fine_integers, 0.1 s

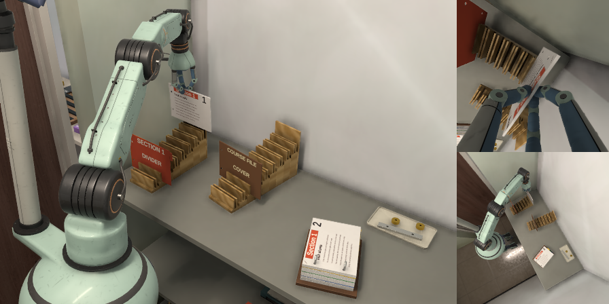R 599 281 272, 7 0 -100, 100 -1 7, 0, tips 0 -10 145, 5 5 145, -5 5 144. Base. Camera -505 -769 949, 67 52 -53, 61 -79 0
59859,28116,27154,22006,21765,725,0,0,-956,14538,543,463,14486,-501,468,14449,0,0,0

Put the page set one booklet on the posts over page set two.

58869,25724,29953,21364,22301,-201,1839,0,1144,13238,-1557,-1237,12586,1499,-1132,12749,-4,-1,0
